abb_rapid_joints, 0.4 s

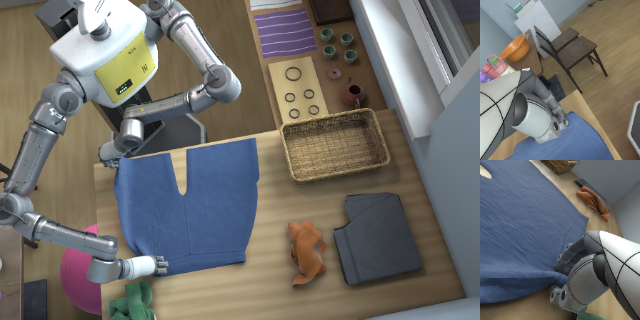R joints 31 76 -38 99 101 -50 -36, 608 -432 15, 2 3 -100, 60 80 4, 27, tips 16 35 131, 24 77 134, 7 79 134, -11 79 131. L joints 97 9 -90 122 77 -36 9, 242 -243 93, -1 -1 -100, 61 79 -1, 0, tips 19 -50 131, 18 -63 135, 5 -57 133, -11 -55 131. Torso joints 663. Base. Camera 1029 -347 1534, -28 26 -92, 74 67 -4
T_ROB_R: MoveAbsJ [31.5,75.7,-38.3,98.5,100.6,-49.9,-36.0], vmax, fine, tool0;
T_ROB_R: g_MoveTo 27.4;
T_ROB_R: Set_thumb [16.2,34.7,131.3];
T_ROB_R: Set_index [24.4,77.4,134.3];
T_ROB_R: Set_middle [6.7,79.3,133.7];
T_ROB_R: Set_ring [-11.2,79.0,131.3];
T_ROB_L: MoveAbsJ [96.5,8.7,-89.6,122.3,77.4,-35.7,9.1], vmax, fine, tool0;
T_ROB_L: g_MoveTo 0.0;
T_ROB_L: Set_thumb [18.7,-49.8,131.1];
T_ROB_L: Set_index [18.4,-62.5,135.5];
T_ROB_L: Set_middle [4.9,-57.3,133.4];
T_ROB_L: Set_ring [-11.0,-54.7,131.1];
Set_torso [663.0];
Set_base [0.0,0.0,0.0];

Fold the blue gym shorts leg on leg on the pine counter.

T_ROB_R: MoveAbsJ [32.0,74.9,-38.9,98.1,99.7,-50.2,-35.5], vmax, fine, tool0;
T_ROB_R: g_MoveTo 39.5;
T_ROB_R: Set_thumb [13.9,23.9,134.0];
T_ROB_R: Set_index [24.4,78.6,135.5];
T_ROB_R: Set_middle [6.7,78.4,134.8];
T_ROB_R: Set_ring [-11.1,78.7,131.3];
T_ROB_L: MoveAbsJ [96.6,8.7,-89.6,122.2,77.7,-35.7,8.8], vmax, fine, tool0;
T_ROB_L: Set_thumb [20.6,-74.4,117.9];
T_ROB_L: Set_index [21.6,-39.3,125.6];
T_ROB_L: Set_middle [5.6,-51.4,130.1];
T_ROB_L: Set_ring [-11.0,-54.6,131.1];
